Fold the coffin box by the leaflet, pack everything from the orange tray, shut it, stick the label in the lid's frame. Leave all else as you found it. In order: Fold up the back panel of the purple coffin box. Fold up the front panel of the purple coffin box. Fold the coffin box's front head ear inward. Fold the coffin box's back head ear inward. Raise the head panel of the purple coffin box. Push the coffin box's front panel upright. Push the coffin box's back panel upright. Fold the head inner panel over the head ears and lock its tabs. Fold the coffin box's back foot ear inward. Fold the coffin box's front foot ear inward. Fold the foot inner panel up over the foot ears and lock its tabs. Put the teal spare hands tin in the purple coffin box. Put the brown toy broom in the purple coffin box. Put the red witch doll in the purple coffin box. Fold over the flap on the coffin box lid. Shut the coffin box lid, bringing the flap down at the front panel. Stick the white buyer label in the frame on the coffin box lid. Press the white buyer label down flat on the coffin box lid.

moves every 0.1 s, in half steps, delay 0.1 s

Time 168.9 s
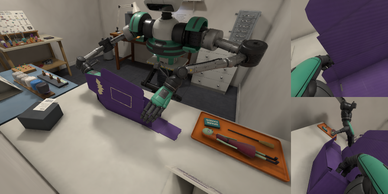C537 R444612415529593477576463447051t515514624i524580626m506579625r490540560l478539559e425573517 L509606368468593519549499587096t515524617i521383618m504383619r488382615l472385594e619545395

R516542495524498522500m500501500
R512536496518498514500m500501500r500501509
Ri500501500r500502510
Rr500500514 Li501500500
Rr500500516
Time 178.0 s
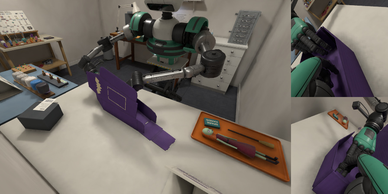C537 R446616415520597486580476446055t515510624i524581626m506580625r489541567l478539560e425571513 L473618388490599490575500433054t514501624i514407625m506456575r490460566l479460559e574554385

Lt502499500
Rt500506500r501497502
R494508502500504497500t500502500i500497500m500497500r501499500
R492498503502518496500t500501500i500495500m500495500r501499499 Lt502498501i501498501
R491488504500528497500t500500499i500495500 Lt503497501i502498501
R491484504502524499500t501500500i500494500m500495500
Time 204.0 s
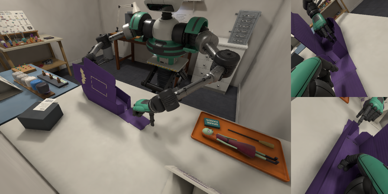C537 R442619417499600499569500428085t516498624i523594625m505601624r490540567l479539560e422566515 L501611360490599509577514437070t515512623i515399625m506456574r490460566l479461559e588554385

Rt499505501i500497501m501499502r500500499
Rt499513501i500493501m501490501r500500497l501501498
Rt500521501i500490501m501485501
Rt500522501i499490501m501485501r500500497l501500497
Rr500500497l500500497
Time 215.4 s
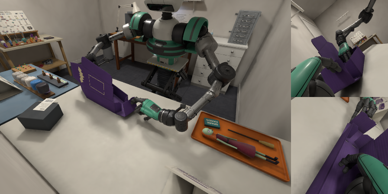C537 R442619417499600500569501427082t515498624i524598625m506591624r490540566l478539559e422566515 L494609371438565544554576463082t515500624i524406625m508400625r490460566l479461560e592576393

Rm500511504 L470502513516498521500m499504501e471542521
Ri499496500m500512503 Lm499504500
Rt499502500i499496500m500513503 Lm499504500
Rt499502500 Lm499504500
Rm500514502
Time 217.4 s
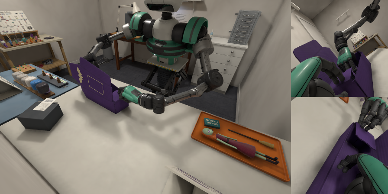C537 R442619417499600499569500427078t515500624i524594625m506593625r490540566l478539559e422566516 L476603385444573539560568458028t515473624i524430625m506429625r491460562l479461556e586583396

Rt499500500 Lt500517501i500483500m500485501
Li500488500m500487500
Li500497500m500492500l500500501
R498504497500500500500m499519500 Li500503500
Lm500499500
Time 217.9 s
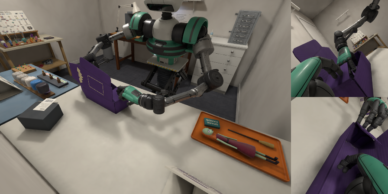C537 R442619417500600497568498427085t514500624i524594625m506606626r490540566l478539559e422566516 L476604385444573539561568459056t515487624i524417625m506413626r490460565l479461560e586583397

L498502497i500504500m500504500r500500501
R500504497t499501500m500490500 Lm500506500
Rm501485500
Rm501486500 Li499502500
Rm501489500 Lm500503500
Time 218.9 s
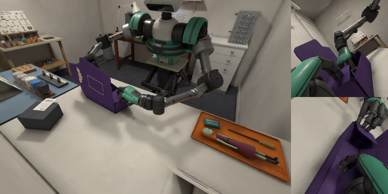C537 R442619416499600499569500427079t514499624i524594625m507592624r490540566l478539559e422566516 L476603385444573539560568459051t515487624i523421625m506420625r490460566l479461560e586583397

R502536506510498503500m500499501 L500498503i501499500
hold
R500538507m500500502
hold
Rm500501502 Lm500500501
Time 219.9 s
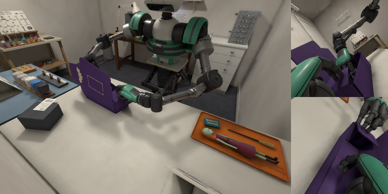C537 R442619416499600499569500428080t514499624i524594625m506592624r490540566l478539559e423567515 L473604389445574538560567457052t515487624i524420625m506420626r490460566l479461560e584584397

L491530502494500489500m501500500
Rm500505503 L493530500492500486500
Ri501501500 L493526500490500483500
L493522500487500482500
Rt502502500m500506502 L494516499490500487500i499500500m499500500
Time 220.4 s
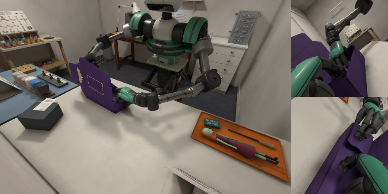C537 R442619417499600498569500428079t514499624i524594626m506593625r490540566l478539559e423567515 L472609389454583531568556452052t515487624i524420625m507419625r490460565l479461560e583582396

L494516499496500491500
Ri501501499 L493520500495500486500r499500501
Rt503502501m500507503 L491526502490500480500m500501500
L488532504485500474500r499500503
Rm501508503 L486536505484502472500e478474484
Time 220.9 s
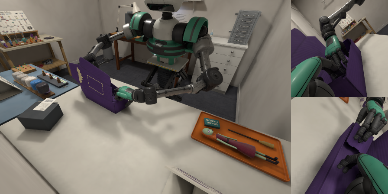C537 R442619417499600498569500428080t514499624i525595625m506592625r490540566l478539559e423567515 L472610389462589523573545449053t515487624i523419625m506419625r490460562l478461560e582578393

Ri499499500 L488540507485502469500r500500504
L489542506487502470500
Rm502509502 L491536504493502478500r501500505
Rm502510502 Lr500499508
L496530501r500500512
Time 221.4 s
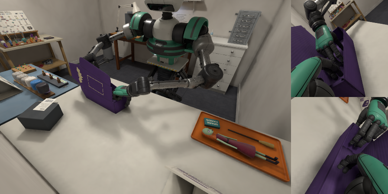C537 R442619417498600498569500427079t515500625i524594625m506593625r490540566l478539559e423567515 L471612390477596512579526444052t515487624i523420625m506420626r490460559l478461560e578573390

R501538504m502510502 Li501500500r500500513
Rm502510502 Lr500500513
Rm502511502 Lr500499513
Lr499499513
Lr499499511
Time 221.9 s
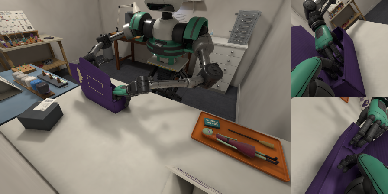C537 R442619417498600499569500427079t515500625i524594625m506593625r490540566l478539559e423567515 L471612390477596512579526444052t515487624i524420625m506420626r490460561l478461560e578572390

Lr499499512
Rt502500500m502511502 Lr500499512
Rm502512502 L497530500t500496500i500504500m500504500r500499508
L499520498505502494500t500495500i500505500m500505500r500499505
L500512500i500505500m500505500
Rt502499500 L500508497504502492500t500496500i500505500m500505500r500500504
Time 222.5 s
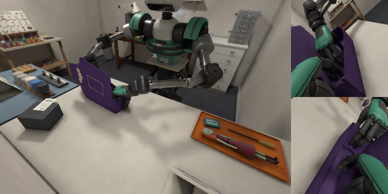C537 R441619417498600499569500427079t516500625i524594625m507593625r490540566l478539559e423567515 L471611390478597512579525444044t515483624i524424626m506424625r490460562l478461560e578572390

L500504497t500496500i500506500m500505500
Rm501513502 L502502496501500494500t500496500i500506500m500505500
Rt501499499 L502500496t500496500i500506500m500506500
L502500496501500494500t500496500i500506500m500500499
Rt500498500 L504500495t499496500i500506500
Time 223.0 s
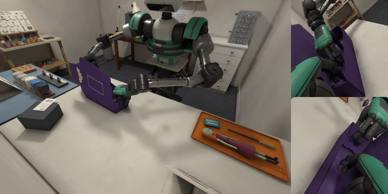C537 R441619417499600498569500427079t516500624i524594625m507594625r490540566l478539559e423567516 L472610389481597512580522444032t515478625i524432626m506430626r490460565l478461560e578571390

L502502493500500497500t500498500i499502500m500502500
Rm500513502 L502504493499500498500t501484496i498508498m500510498r500499499l501500498
L502504493498500497500t503471490i498515495m499517495r500500497l501500497
Rt499498500 L502502493t504464484i498519492m499518492
L501500494t504470486i498513494m499512494r500500497l501500497
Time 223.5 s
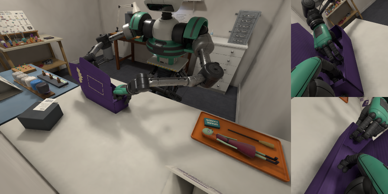C537 R442619417499600498569500427079t516500625i524594625m507593625r490540566l478539559e423567516 L474611388484598510581519444012t515468623i523441624m506440623r490460564l479461558e579570389

Rm500515501 L499498496503500500500t504470486i498514495m499512495r500500497
L501498494504500502500m499512496r500500497l501500498
Rt499498499 L502498493505500504500t504470486i498514495m500513495r500500497l500500498
Rt499497499m500515501 L502498493504500505500t504469485i497515494m500514494l500500498
L501498494504500505500t504469485i497515494m500514494r500499497l500500498
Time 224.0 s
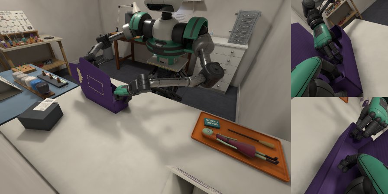C537 R441619417499600499569500427079t516500624i524594625m507594625r490540566l478539559e423567516 L474610388482598512580522444004t515463622i523445623m506443623r490459560l479461554e580571390

Rm500515501 L501498494504500505500
Rt499498500 L501498494506500505500t504469485i498516493m499515493r500499498l500499498
L501498494509500508500
L501498494508498511500i498517493m499516492r499499498
L501498494508498511500
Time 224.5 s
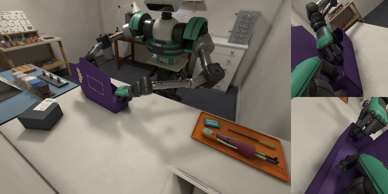C537 R441619417499600498569500427080t515499624i524594625m507594625r490540566l478539559e423567516 L475610388476596516578529445004t515462622i522445624m505443624r490458557l479460552e582573391

L501498494508500511500m499517491r499499499l500499500
hold
Rt498499500
Rm499516501 L499498496
hold
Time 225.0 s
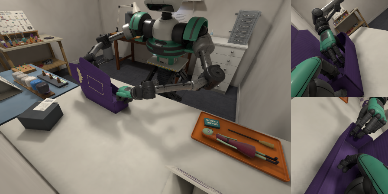C537 R441619417499600499569500427080t515499625i524594625m506594625r490540566l478539559e423567516 L475610388471594520576535446004t515463622i524445625m506443625r490458556l478459551e583575391

hold
L498502497497500492500
L493510500491500484500
Rm500516501 L490516503483500478500e479474488
L488524504482500476500e474474489
L490526503487500480500
hold
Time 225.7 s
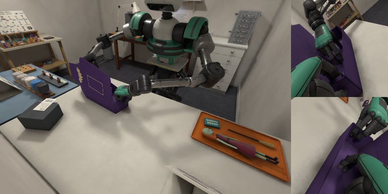C537 R442619417499600498569500427080t514499624i524594625m505594625r490540566l478539559e423567516 L474611388484598509580519443003t515463623i523446624m506444624r490458556l478459551e578569389

Rt500499500m501516501
Lt505467483m499515492l500499499
L494524499
Lt503478491i498510496m500510496
Rt501499499m502517500 L493526500t501494498i499502499m502504498l500501501
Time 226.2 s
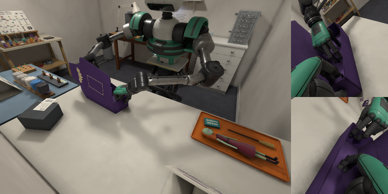C537 R442619417499600498569500427080t514499625i524594625m506594625r490540566l478539559e423567516 L474611388487599508581516443003t515464623i523446624m502444624r490457556l478458551e578569389

L493528500500500497500t500501500i500499500m502500500
Rt501500499 L493528500499500496500t500501500i500498500m501498500
Rm502516501 L497526500t500500499i500497500m501497500
L497526500501500494500t500499499i500496500m501496500
Rt501499501 L499528498t500501500i500493501m501495501r500500503l501500502
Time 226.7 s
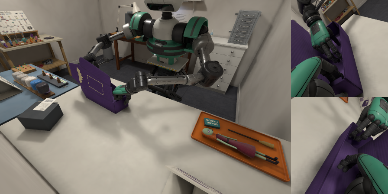C537 R441619417499600498568500427081t515499623i524594625m506595625r490540566l478539559e423567516 L473611388487599506581515443011t515469623i523444624m505443623r489457555l477459551e577569389

Rm501515501 L499528498502500493500t500502500i501493501m501495501r500502505l501501504
L499528498502500493500t500501501m501495501r501502510l501501503
Rm501515501 Lt501501501i500497500l501501505
Li500498500r500501509
Lm500499501r499498511l501500504
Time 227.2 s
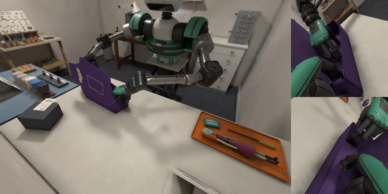C537 R441619417498600499568500427080t515499625i524594625m506595625r490540566l478539559e423567516 L473612388488599505581513443021t515472624i524436625m506436625r491460560l478461557e577569389

Rm501515501 Lt500499500r499499513
Lt500501500i500498500m500498500r500499513
R504524502 L498518501499502486500t500504500i500495500m500495500
R504502502m502515501 L495504506492502476500r500498511
R498468504 L498496501491502474500
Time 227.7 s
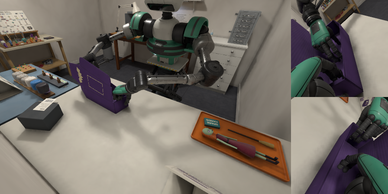C537 R442619417499600500569501427084t515499625i524594625m506600626r490540566l478539559e422566516 L473611388493600502582507443028t515475624i524432625m506431625r491461568l479460559e575567388

R489430508t500501500m502509500 L511492492
R482398513m500493500 L535492474498500494500t500501500r499497505
R486392518m499487500 L555496459500500497500r499499503
R495410514502510499500m499488499e490462513 L568498447r500502496
R508434507502522499500m499493499 L570502440r500502492
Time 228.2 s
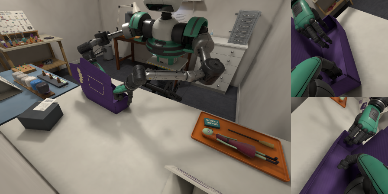C537 R439597421498600502567503426081t516500625i524594625m507597626r490540566l478539559e420559518 L482608381500600500582500443031t515476624i524431625m507430626r489458575l479460559e580564387

R520460500500532500500 L571502437r501501492
R530472497499536498500 L572502439r500500495e546488498
R533480498499538498500 L562496449
R532482499499538498500 L544486465r500500498
R525482507497538500500 L518458484
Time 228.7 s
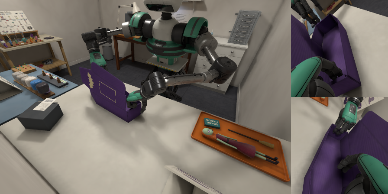C537 R445590420499600502545502411080t516500625i524594625m507595625r490540566l478539559e419555521 L497608368500600500582500443031t515476624i524431625m507430626r490460567l479460559e591561387

R518482517497540500500 L502428499499498498500
R506484535499540498500 L502418506499486498500
R492484553499538498500 L518430504500472500500
R475488574500534500500 L532452499500464500500
R463490587500528500500 L535466497500462500500
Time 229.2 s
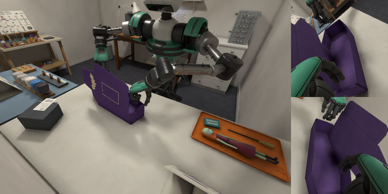C537 R445585430500600500510500401080t516500625i524594625m507595625r490540566l478539559e419551534 L501591368500600500590500456031t515476624i524431625m507430625r490460566l479460559e597556387

R453494595502524499500 L535474497500460500500e557476513
R449496595502520499500 L535478497500460500500
R449494595502520499500 L535478497500460500500
R449494595502520499500 L536480495502460499500
R449494595501520502500 L536480495500460500500
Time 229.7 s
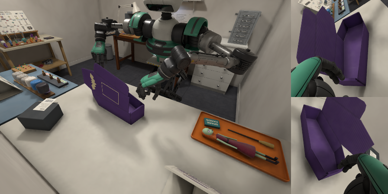C537 R434584452500600500493500400080t516500625i524594625m507595625r490540566l478539559e429539563 L509585367500600500599500486031t515476624i524431625m507430625r490460566l479460559e611551391

R449496593501518502500e573456588 L535480497500462500500
R463496567500514500500e556472558 L526484498500472500500
R482498533
hold
L499504498
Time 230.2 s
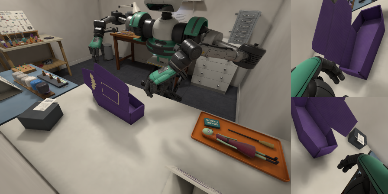C537 R426583468500600500482500402080t516500625i524594625m507595625r490540566l478539559e441532575 L515581366499600500600501509031t515476624i524431625m506430625r490460566l479460559e617548394

hold
Li500499501
Lt500506501i500492502m500497500r500501502l500501501
Lt500517502i499480503m499486502r500503515l501503508
Lt500528500i498474500m498478502r498485544l500497531
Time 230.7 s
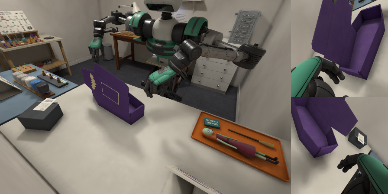C537 R426583468500600500482500402080t516500625i524594625m507595625r490540566l478539559e441532575 L515582366500600500600500509037t515479625i524426627m506428626r490460567l479461560e617548394

Lt500529498i497476498m498473501r496450553l496470547
Lt500521497i498482496m498478498r497434538l492441537
Lm499485498r500454514l492440513
Lr501479499l497466497
Lr500490498l500488495
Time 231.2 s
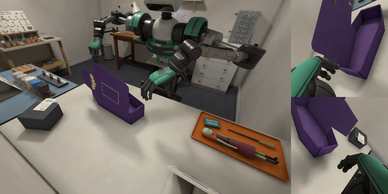C537 R426583468500600500482500402080t516500625i524594625m507595625r490540566l478539559e441532575 L515582366500600500600500509096t515512623i521395624m504395626r488401623l471402606e617548394

L512502499t500497501i500504501m500503499r500499498l501498499
L546510495500506500500t500494501i500505501m500505499
L582518494500510500500i500505501m500504500r500504500
L601520492500512500500t500495501i500497499m500500501
L603520491500512500500t500487502i500501500m500503500
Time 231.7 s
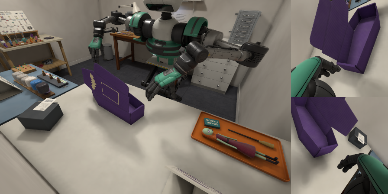C537 R426583468500600500482500402080t516500625i524594625m507595625r490540566l478539559e441532575 L526584365500600500600500504090t515506624i521404627m504398625r488400621l472400605e627545401

L600522490502512499500t500499500i500495498m500502500
L600524490502512499500t500496501i500496499m500501500
L601522492502512499500t500506499i500491498m500501500
L601522492500512500500i500496499m500500499
L601522492502512499500t500494501i500501500m500503500
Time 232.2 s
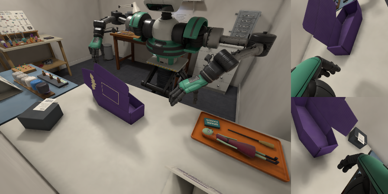C537 R426583468500600500482500402080t516500625i524594625m507595625r490540566l478539559e441532575 L551590363500600500600500494088t515503625i521400626m504400625r487400622l472400605e639536414

L602522489502514499500t500483501i500506501m500504500e523482538
L600522490502514499500t500503499i500497499m500500501e519490533
L600522490500512500500i500498499m500498500
L600520490500512500500t500512498
L590520493502512499500
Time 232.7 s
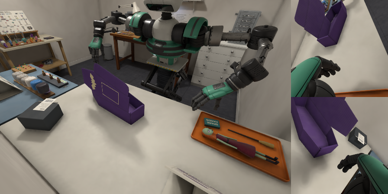C537 R426583468500600500482500402080t516500625i524594625m507595625r490540566l478539559e441532575 L576595361499600500599501483088t515503625i521400626m504401625r487400622l472400605e644532423

L552512496
L519506498
L500500500499500498500
hold
hold
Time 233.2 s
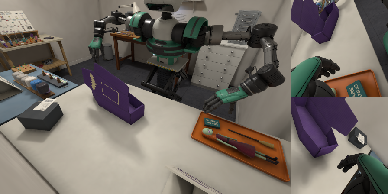C537 R426583468500600500482500402080t516500625i524594625m507595625r490540566l478539559e441532575 L586597360500600500598500479090t515505624i521401626m504400625r487400622l472400605e645532424

hold
L500500500
hold
L502498503
hold
L501498502
hold
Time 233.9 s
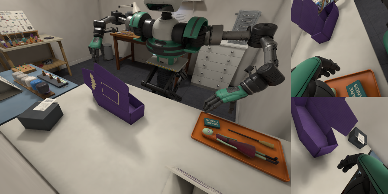C537 R426583468500600500482500402080t516500625i524594625m507595625r490540566l478539559e441532575 L586597360500600500598500479090t515505624i521401626m504400625r487400622l472400605e645531424

hold
L501534504500506500500
L502570506500510500500
L502592506
L501586502500504500500
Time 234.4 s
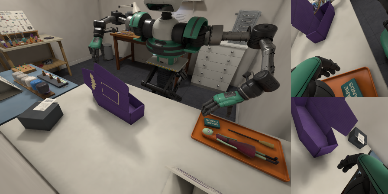C537 R426583468500600500482500402080t516500625i524594625m507595625r490540566l478539559e441532575 L586608361500600500597500475090t515505624i521400626m504400625r487400622l472400605e644533421

L501566502
L501542502
L501520502
hold
hold
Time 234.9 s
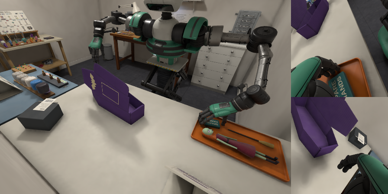C537 R426583468500600500482500402080t516500625i524594625m507595625r490540566l478539559e441532575 L587618361500600500597500474090t515505624i521401626m504401625r487400622l472400605e642535419

hold
Lt500496501i500502500m500504501r500502500l500502501
Lt500493501i500504500m500506501r500504500l500504502
Lt500494500i500504500m500506500r500504500
Li500504500r500504500l500504502
Lt500497500i500504500m500505500r500504500l500504502
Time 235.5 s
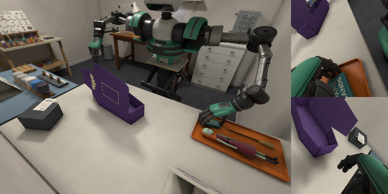C537 R426583468500600500482500402080t516500625i524594625m507595625r490540566l478539559e441532575 L586618361500600500597500474079t515499624i521406626m504404625r488405622l472405607e642535419

Lt500495500i500504500m500506501r500505500l500504502
Li500504500r500505500l500504502
Lt500496500i500504500r500505500l500504501
Lt500496500i500504500m500505500r500505500l500505501
Lt500496500i500504500m500505500r500505500l500506500
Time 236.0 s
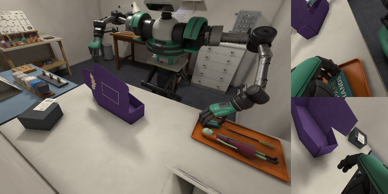C537 R426583468500600500482500402080t516500625i524594625m507595625r490540566l478539559e440532575 L586618361499600500597500474070t515494624i521411626m504407625r488411622l472412609e642535419

Lt500501500i500499500m500505500r500500499l500505500
Lm500505500r500499500l500505500
Lm500505500l500505500
Lm500505501l500505500
Lm500505501l500505500
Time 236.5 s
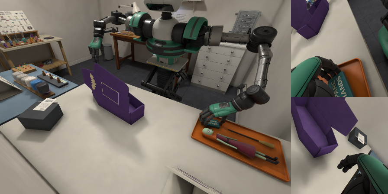C537 R426583468500600500482500402080t516500625i524594625m507595625r490540566l478539559e441532575 L586618361500600500597500474069t515495624i521410626m504412625r488411622l472421609e642535419

Ll500505500
Lm500505500l500505500
Lt500495500i500501500m500501500l500491500
Lt500487500i500506500m500502500r500501500
Lt500479499i500510500m500505500r500502500
Lt500480499i500510500m500507500r500503500
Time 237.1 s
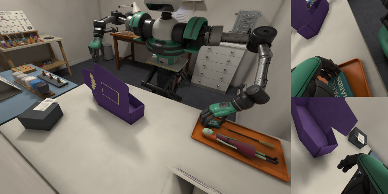C537 R426583468500600500482500402080t516500625i524594625m507595625r490540566l478539559e441532575 L586618361500600500597500474066t515493625i521412625m504412625r488411622l472416609e642535419

Lt501480498i500511500m500509499l500501500
hold
Lr500503500
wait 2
L502478499
L500452500
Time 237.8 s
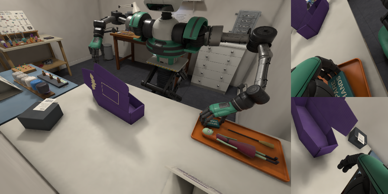C537 R426583468500600500482500402080t516500625i524594625m507595625r490540566l478539559e440532575 L586618361500600500597500474065t516492625i521412625m504412625r487412622l472416609e642535419

L494420499
L486406505500496500500
L459412515500490500500
L432434526500484500500t499480498i500511500
L411456534500478500500
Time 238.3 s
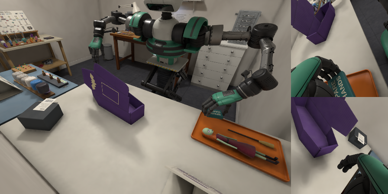C537 R426583468500600500482500402080t516500625i524594625m507595625r490540566l478539559e441532575 L579598364500600499598500480065t516492625i521412626m504412625r487412622l472416609e645531424

L403470537500476500500
L400478540500476500500
L398482541501476502500
L398484541501474502500
L399486538500474500500
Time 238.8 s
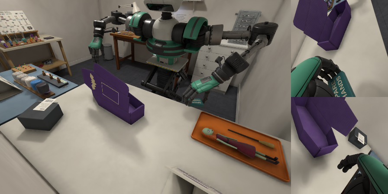C537 R426583468500600500482500402080t516500625i524594625m507595625r490540566l478539559e440532575 L554592374501600500600499501065t516492625i521412626m504412625r487412622l472416609e643531421

L399490538498474501500
L396494538500476503500
L397496539501474502500
L397498536500474500500
L397498536498474501500
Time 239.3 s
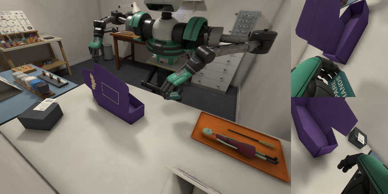C537 R426583468500600500482500402080t516500625i524594625m507595625r490540566l478539559e441532575 L529591383501600500598499522065t516492625i521412626m504412625r487412622l472416609e634541407

L397498536498474501500e415566429
L396498538500474503500e400560432
L396498535498474501500
L397498536500474500500
L397500539500476500500
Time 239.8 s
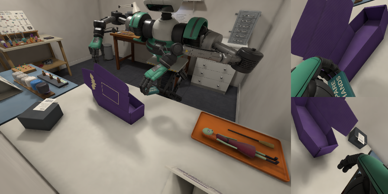C537 R426583468500600500482500402080t516500625i524594625m507595625r490540566l478539559e441532575 L503591392501600500590499543065t516492625i521412626m504412625r487412622l472416609e608557391

L396502538498478501500
L396504538498480501500
L397504536498480501500
L399504538501482502500e375510503
L399506538500484500500t498480498e380504512
